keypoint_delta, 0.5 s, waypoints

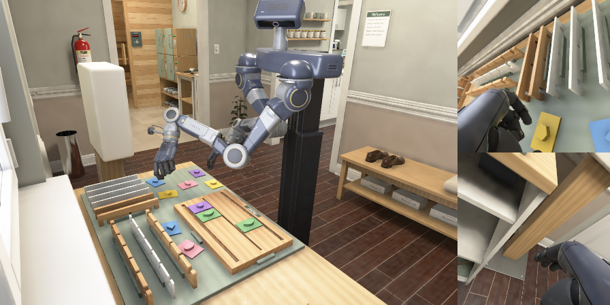R -38 662 1454, 0 100 0, -94 0 -33, 96, tips 15 -12 123, 21 106 124, 4 106 125, -13 107 122, -28 104 102. L -233 517 1026, 17 98 -7, 35 1 94, 22, tips 16 -21 107, 17 -73 108, 6 -43 74, -10 -40 66, -21 -39 59. Base. Camera 1448, 0 37 93, 100 -1 0

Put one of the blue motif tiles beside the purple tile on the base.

R500499500499501500499500500t500500500 L453521556478502515496502511t500500500i500500500m500500500r500500500l500500500 B500500500
